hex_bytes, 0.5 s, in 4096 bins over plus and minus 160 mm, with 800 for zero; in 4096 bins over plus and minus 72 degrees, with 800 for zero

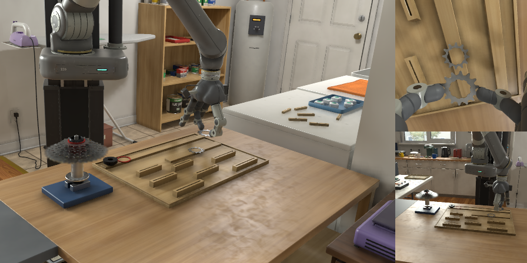R 60 457 1338, 1 100 0, -52 1 86, 48, tips 0 -38 161, 30 108 170, 0 33 161, -30 110 169. Base. Camera 529, 2 32 95, 100 -7 0

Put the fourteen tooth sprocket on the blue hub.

E4E6455397FE801930C8A800800800800800800800800800800800800800800800
